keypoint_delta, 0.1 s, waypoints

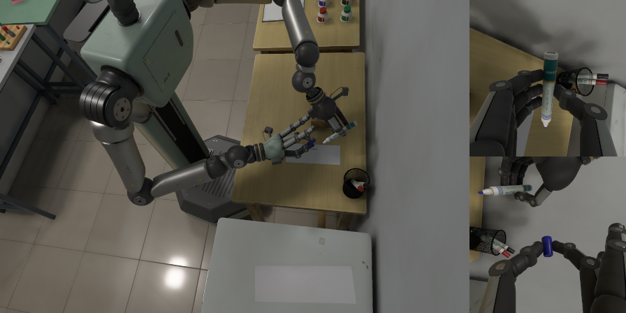R 59 931 502, 99 6 15, 2 -97 23, 8, tips 0 -14 144, 23 89 140, 0 12 146, -23 84 143. L 180 1024 589, 51 75 -41, 2 -49 -87, 10, tips 0 15 144, 23 -13 146, 0 -13 146, -23 -12 146. Base. Camera 1180, -17 88 45, 98 19 0

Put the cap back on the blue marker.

R500500499500492504500507500t500526485i500501499m500462474r500505497 L501460508484500486477496463t500472485i500515494m500516493r500517492 B500500500
